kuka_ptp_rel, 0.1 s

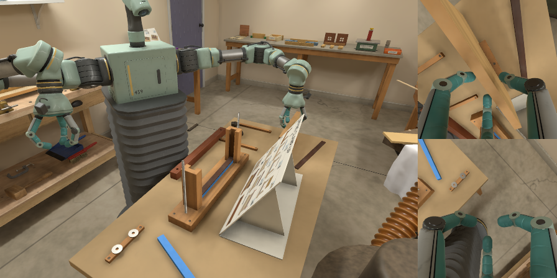R joints 117 72 -94 131 -129 121 -28, 395 -358 268, 29 -11 -95, -69 -71 -13, 40, tips 0 -28 132, 24 14 133, -24 14 133. L joints 105 79 -109 92 -120 103 10, 416 540 127, 0 0 -100, 87 50 0, 49, tips 0 33 147, 28 -16 147, -28 -16 147. Torso joints 385. Base. Camera 1142 -307 651, -75 43 -50, 50 87 0

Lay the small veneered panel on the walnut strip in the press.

R: GRIP(40.0)
L: PTP_REL {A1 -0.28, A2 -0.02, A3 -0.01, A4 -0.05, A5 0.07, A6 -0.30, A7 0.14}
L: GRIP(49.9)
